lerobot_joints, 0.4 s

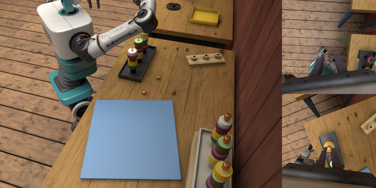R joints 120 28 -91 88 -64 104 -131, 448 -123 215, 0 0 -100, 23 -97 0, 19. L joints 140 50 -94 121 -45 103 -54, 283 193 239, 1 0 -100, 79 -62 1, 40. Torso joints 380. Base. Camera -195 -1095 870, 37 57 -73, 84 -54 0
{"right_j1.pos": 119.5, "right_j2.pos": 28.3, "right_j3.pos": -91.3, "right_j4.pos": 87.5, "right_j5.pos": -64.2, "right_j6.pos": 103.5, "right_j7.pos": -131.2, "right_grip.pos": 15, "left_j1.pos": 139.7, "left_j2.pos": 50.5, "left_j3.pos": -93.8, "left_j4.pos": 120.6, "left_j5.pos": -45.2, "left_j6.pos": 102.6, "left_j7.pos": -53.9, "left_grip.pos": 31, "t1.pos": 379.9, "forward.pos": 0.0, "left.pos": 0.0, "turn_left.pos": 0.0}

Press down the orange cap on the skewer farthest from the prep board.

{"right_j1.pos": 119.2, "right_j2.pos": 28.5, "right_j3.pos": -91.4, "right_j4.pos": 88.1, "right_j5.pos": -64.4, "right_j6.pos": 103.1, "right_j7.pos": -131.0, "right_grip.pos": 27, "left_j1.pos": 139.7, "left_j2.pos": 50.5, "left_j3.pos": -93.8, "left_j4.pos": 120.6, "left_j5.pos": -45.3, "left_j6.pos": 102.6, "left_j7.pos": -53.9, "left_grip.pos": 31, "t1.pos": 380.0, "forward.pos": -0.3, "left.pos": 0.0, "turn_left.pos": 0.0}
